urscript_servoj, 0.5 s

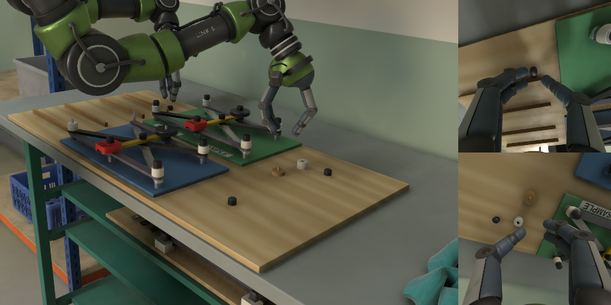R joints 14 23 86 -30 -84 -131, 610 -407 101, -1 1 -100, -40 92 2, 28, tips 0 -23 146, 12 22 147, -12 22 146. L joints -10 41 48 39 -96 82, 667 50 58, 0 0 -100, -33 -94 0, 21, tips 0 19 146, 12 -19 147, -12 -18 147. Torso joints 681. Base. Camera -161 -1029 429, 65 66 -37, 72 -69 4
servoj([0.2424, 0.3967, 1.5066, -0.5282, -1.4601, -2.2896]) # right
rq_move(199) # right
set_thumb([0.000, -0.023, 0.146]) # right
set_index([0.012, 0.022, 0.147]) # right
set_middle([-0.012, 0.022, 0.146]) # right
servoj([-0.1702, 0.7163, 0.8453, 0.6876, -1.6715, 1.4373]) # left
rq_move(213) # left
set_thumb([0.000, 0.019, 0.146]) # left
set_index([0.012, -0.019, 0.147]) # left
set_middle([-0.012, -0.018, 0.147]) # left
set_torso([0.681])
set_base([0.000, 0.000, 0.0000])

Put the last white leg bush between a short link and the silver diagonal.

servoj([0.2870, 0.4865, 1.2437, -0.5671, -1.3225, -2.1623]) # right
servoj([-0.1703, 0.7150, 0.8485, 0.6877, -1.6730, 1.4389]) # left
rq_move(212) # left
set_thumb([0.000, 0.019, 0.145]) # left
set_index([0.012, -0.019, 0.146]) # left
set_middle([-0.012, -0.019, 0.146]) # left
set_base([0.000, 0.000, -0.0001])
